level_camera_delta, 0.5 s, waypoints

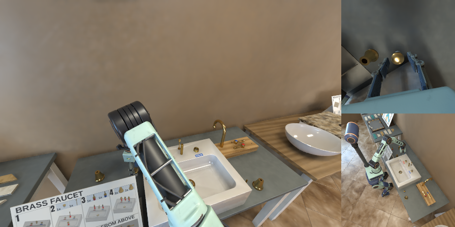R -227 707 505, -1 100 0, 5 0 100, 62. Base. Camera 765, 0 51 86, 100 0 0

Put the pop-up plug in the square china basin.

R500500500499501499460 B500500500
